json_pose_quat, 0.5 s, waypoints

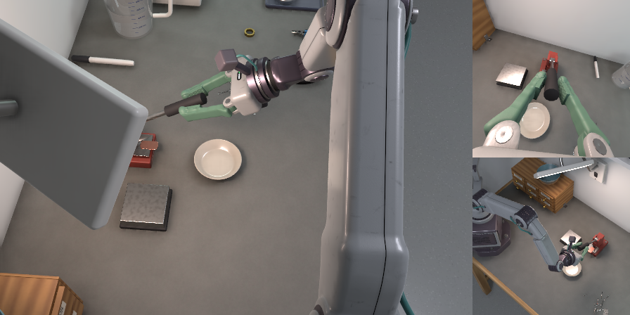R 450 -187 164, 59 62 -52, 72 -69 -2, 19. Camera 74 86 740, 37 -38 -85, -67 -74 5
{"arm": {"position": [0.450, -0.187, 0.164], "rotation": [0.200, -0.804, -0.336, -0.447], "gripper": 0.019}}

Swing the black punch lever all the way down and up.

{"arm": {"position": [0.509, -0.128, 0.221], "rotation": [0.180, -0.827, -0.345, -0.405], "gripper": 0.000}}
